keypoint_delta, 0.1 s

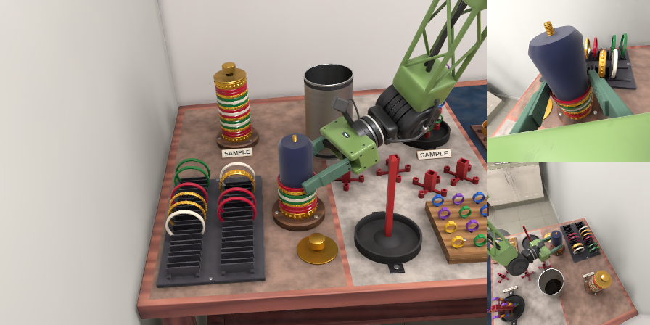R 40 574 777, -89 28 -37, -38 0 93, 68. Base. Camera 1515, -6 57 82, 100 10 0

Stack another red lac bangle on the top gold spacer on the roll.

R500500500504500490495501510 B500500500
